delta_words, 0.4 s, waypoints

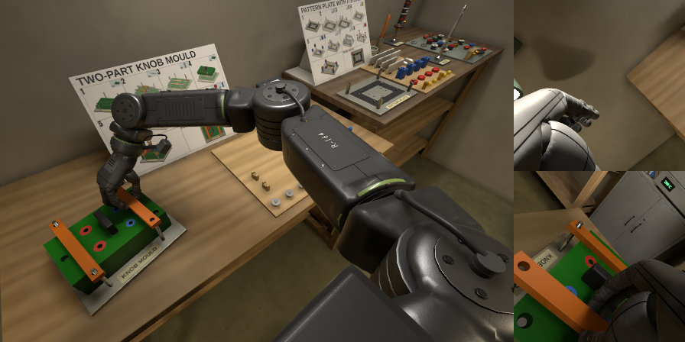R -288 438 334, 0 100 -2, -61 -1 -79, 17, tips 13 25 104, 20 54 106, 5 54 105, -9 36 47, -19 36 42. L -530 192 39, 0 100 0, 62 0 -78, 81, tips 13 10 103, 18 -89 104, 3 -90 105, -11 -90 102, -24 -88 86. Base. Head -38 46. Camera 537, 0 72 70, 100 0 0

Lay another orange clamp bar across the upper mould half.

R down 12 tipaway 0 close 15t502519493i498488496m499490496r500500500l500500500 L right 0 B500500500
